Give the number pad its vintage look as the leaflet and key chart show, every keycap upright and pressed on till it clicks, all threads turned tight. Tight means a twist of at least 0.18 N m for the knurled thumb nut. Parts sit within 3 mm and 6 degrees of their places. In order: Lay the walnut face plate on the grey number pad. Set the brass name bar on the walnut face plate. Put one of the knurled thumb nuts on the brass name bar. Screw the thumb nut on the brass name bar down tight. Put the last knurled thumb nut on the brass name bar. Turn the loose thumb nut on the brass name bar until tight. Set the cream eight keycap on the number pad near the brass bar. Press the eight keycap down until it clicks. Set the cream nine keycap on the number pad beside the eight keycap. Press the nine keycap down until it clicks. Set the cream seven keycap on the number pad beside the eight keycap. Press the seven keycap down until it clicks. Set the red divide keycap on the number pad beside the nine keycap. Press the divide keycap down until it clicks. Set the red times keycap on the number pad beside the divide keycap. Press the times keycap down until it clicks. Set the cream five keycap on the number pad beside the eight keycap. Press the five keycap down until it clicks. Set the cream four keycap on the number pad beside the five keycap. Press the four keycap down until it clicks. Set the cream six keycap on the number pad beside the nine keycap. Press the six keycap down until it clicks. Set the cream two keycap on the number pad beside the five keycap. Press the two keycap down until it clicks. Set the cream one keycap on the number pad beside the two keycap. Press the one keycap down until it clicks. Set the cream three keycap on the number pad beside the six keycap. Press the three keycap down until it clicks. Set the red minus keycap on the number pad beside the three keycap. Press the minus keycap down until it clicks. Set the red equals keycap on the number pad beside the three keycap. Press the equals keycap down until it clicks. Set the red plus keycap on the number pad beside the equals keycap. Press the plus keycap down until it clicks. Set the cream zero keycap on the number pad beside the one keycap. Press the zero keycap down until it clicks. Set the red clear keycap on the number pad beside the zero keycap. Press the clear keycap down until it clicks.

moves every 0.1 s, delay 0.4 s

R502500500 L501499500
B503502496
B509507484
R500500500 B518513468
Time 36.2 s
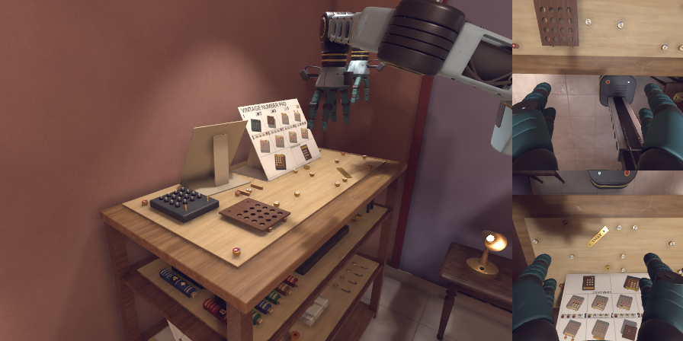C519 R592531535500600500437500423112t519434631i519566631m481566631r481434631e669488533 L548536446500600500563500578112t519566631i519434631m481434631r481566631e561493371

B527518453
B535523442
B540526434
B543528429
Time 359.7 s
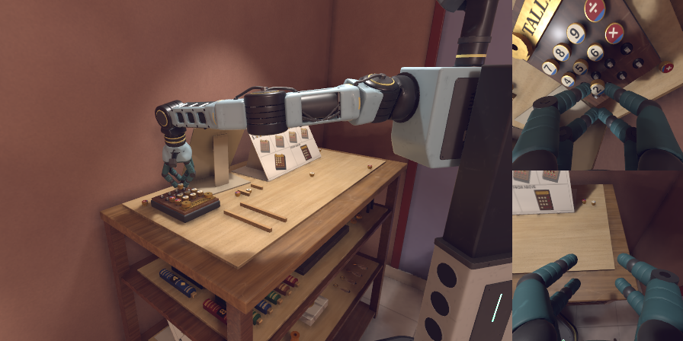C519 R653570560441561553567500575048t519468631i519532631m481532631r481468631e750521491 L442587472498597525400500492013t519514630i519485631m481496631r481507631e507526416

L503506500
L502508499
L501509499
L501508499
L501505499
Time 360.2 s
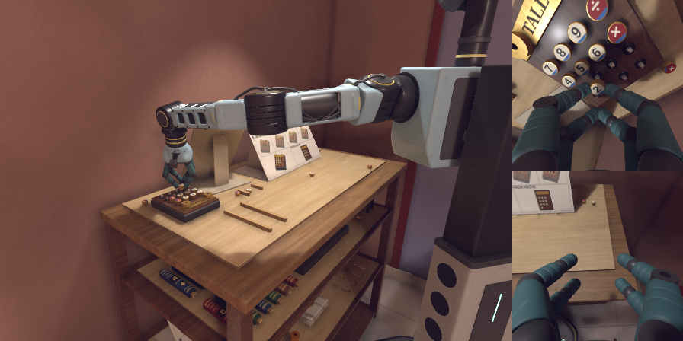C519 R653570560441561553567500575048t519468631i519532631m481532631r481468631e750521491 L443588472498597525400500492013t519514630i519485631m481496631r481507631e507526416

hold
hold
hold
Lt500491497i500516493m500514492r500486493
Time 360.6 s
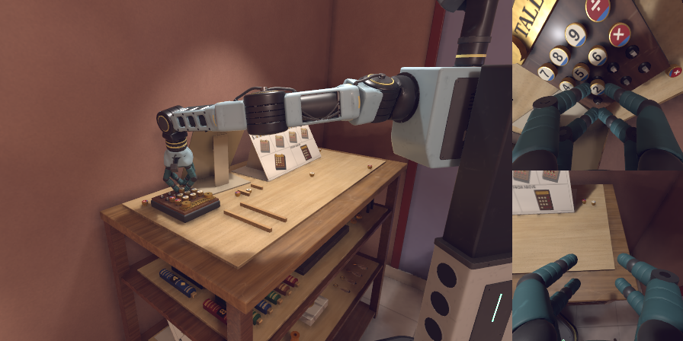C519 R653570560441561553567500575048t519468631i519532631m481532631r481468631e750521491 L443591472498597525400500492013t519514630i519485631m481496631r481507631e507526416

L501498500t500497499i500506498m500505498r500495498
Lt500501500i500499500m500499500r500501500
L501497500t500503500i500497500m500497500r500503500
L501495499t500505500i500495500m500495500r500505500
L501493499t500510500i500491500m500484500r500513500
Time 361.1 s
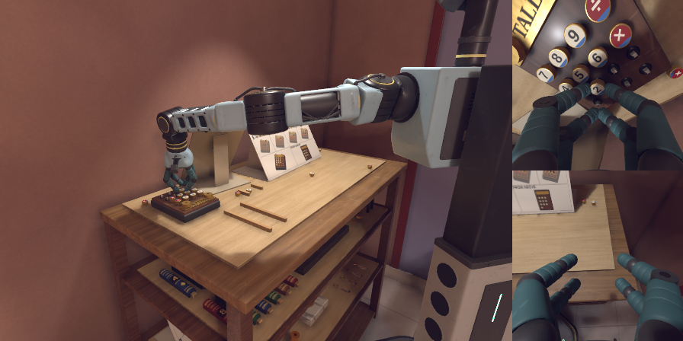C519 R653570560441561553567500575048t519468631i519532631m481532631r481468631e750521491 L443591472498597525400500492013t519515630i519485631m481496631r481507631e507526416

L500489499t500507500i500494500m500485500
L498487499t500502500i500497500
L492488499
L487492498i500501500r500502500
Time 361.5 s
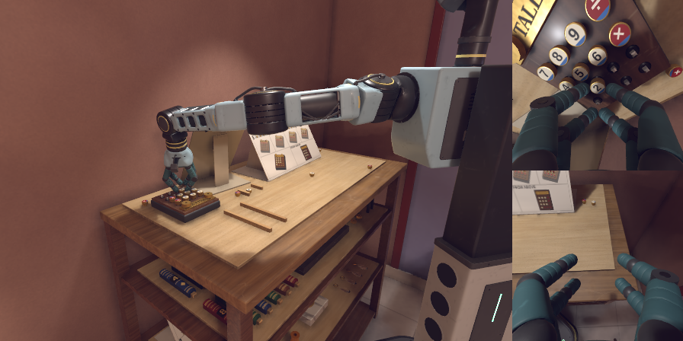C519 R653570560441561553567500575048t519468631i519532631m481532631r481468631e750521491 L443590472498597525400500492021t519519631i519482631m481492631r481511631e507526416

L486496498
L488499499
L493501499
L497504499
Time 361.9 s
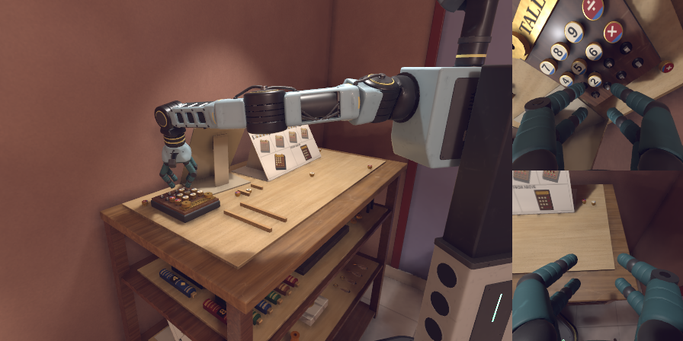C519 R653570560441561553567500575048t519468631i519532631m481532631r481468631e750521491 L441587472498597525400500492030t519523631i519477631m481479631r481521631e506526417

L500513500
L500520501
L500520501
L498515500500500501500
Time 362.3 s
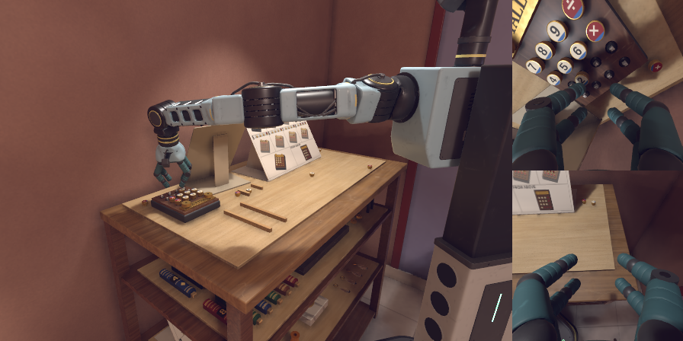C519 R653570560441561553567500575048t519468631i519532631m481532631r481468631e750521491 L437587472498597525400500492029t519523631i519478631m481478631r481522631e505524422

L496499499i500495503
L494483497i500493505
L495479497i500492505
Li500496503
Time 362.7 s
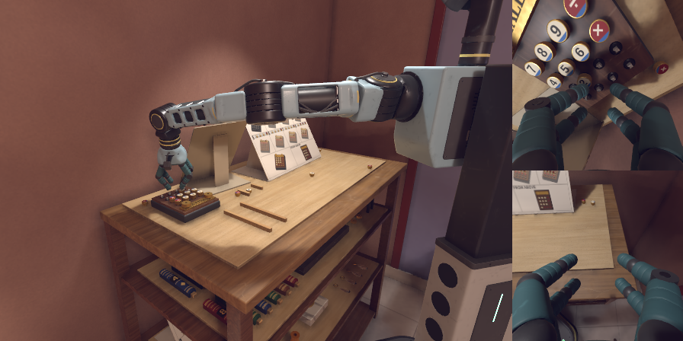C519 R655570560441560553567500575048t519468631i519532631m481532631r481468631e750521491 L439589473499597525400501492023t519523631i519483628m481478631r481522631e504523425

Li500501500
Li500502499
hold
Li500501499
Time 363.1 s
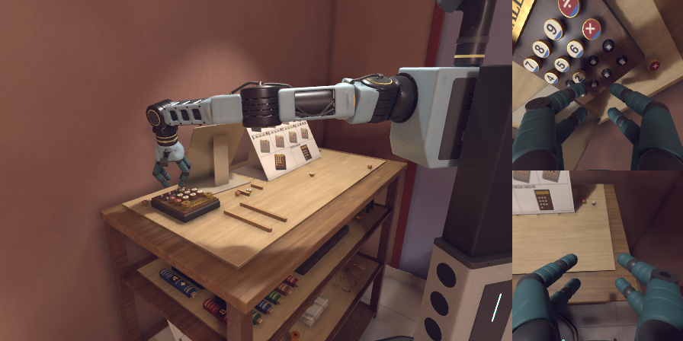C519 R652570560441561553567499575048t519468631i519532631m481532631r481468631e750521491 L436586472498597524400500492030t519523631i519476632m481478631r481522631e505524423

hold
L501499498500501501500t500506501i500494500m500494500r500507500
L504496494498509503500m500493500
L506494488496519506500t500505500
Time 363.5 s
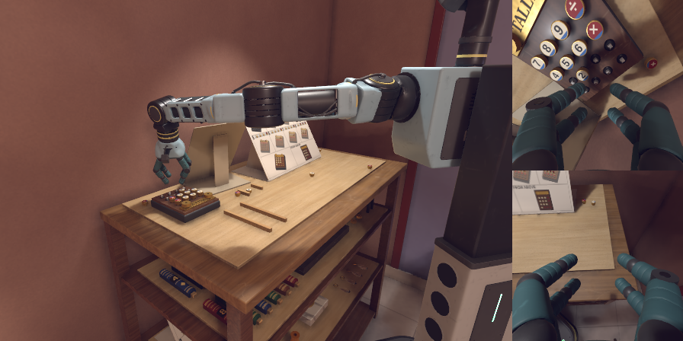C519 R654570560441561553567500575048t519468631i519532631m481532631r481468631e750521491 L437584472498597525400500492029t519523631i519477632m481478631r481522631e505524422

L510496480493534510500
L514498473490546513500e510512471
L521500468488554515500e513512463
L527500467486558514500e518513460
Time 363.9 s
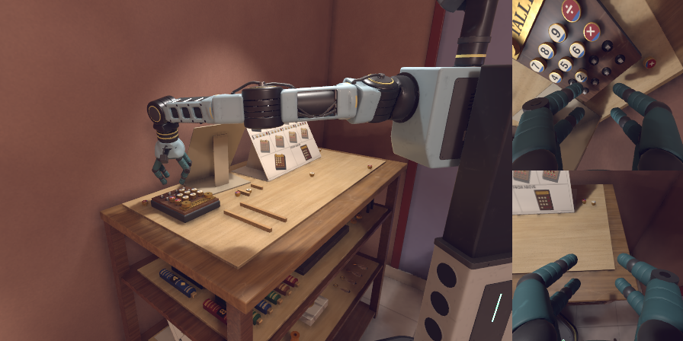C519 R653570560441561553567500575048t519468631i519532631m481532631r481468631e750521491 L437584471497597524400498497037t519527632i519474631m481473631r481527631e505524421

L537496468485560513500
L546492470484562511500
L557486475483562509500e529502455
L565482481483562508500e530500459
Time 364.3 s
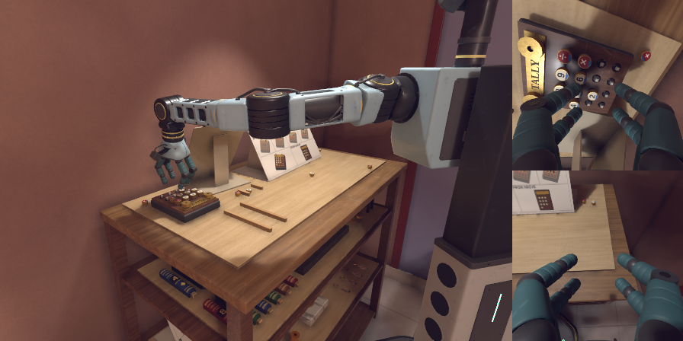C519 R653570560441561553567500575048t519468631i519532631m481532631r481468631e750521491 L442583463493599516413486547040t519528631i519472631m481471631r481529631e508527412

L568482491482562506500e526496467
L566484501482562504500e518493479
L558490511481562502500e508491490
L549495518480561501500e498490501
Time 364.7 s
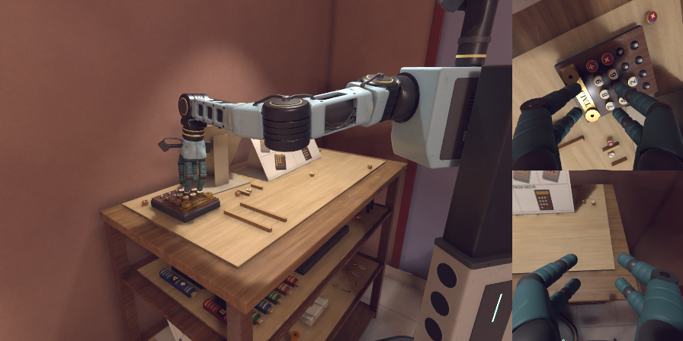C519 R653570560441561553567500575048t519468631i519532631m481532631r481468631e750521491 L456581453486599505465491593040t519528631i519472631m481471631r481529631e516529397

L539501524479561500500e488488512
L531506528479561499500e482487519
L524509530478561497500e477487527
L520512531477560496500e475489532
